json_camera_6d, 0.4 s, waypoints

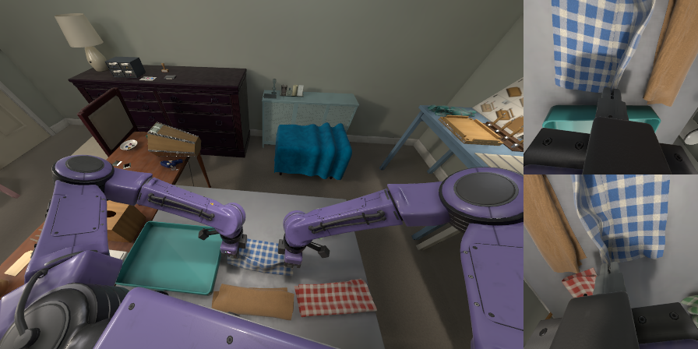R 96 307 609, -2 78 63, 14 -62 77, 2. L -97 287 628, -2 78 63, -14 62 -77, 2. Base. Camera 729, 0 -66 -75
{"right": {"position": [0.096, 0.307, 0.609], "rotation": [-0.990, -0.106, 0.096, 0.141, -0.618, 0.774], "gripper": 0.002}, "left": {"position": [-0.097, 0.287, 0.628], "rotation": [0.989, 0.109, -0.096, -0.144, 0.618, -0.773], "gripper": 0.002}, "base": [0.000, 0.000, 0.000]}

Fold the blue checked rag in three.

{"right": {"position": [0.101, 0.297, 0.645], "rotation": [-0.990, -0.106, 0.097, 0.128, -0.348, 0.929], "gripper": 0.000}, "left": {"position": [-0.092, 0.275, 0.663], "rotation": [0.989, 0.110, -0.096, -0.129, 0.352, -0.927], "gripper": 0.000}, "base": [0.000, 0.000, 0.000]}
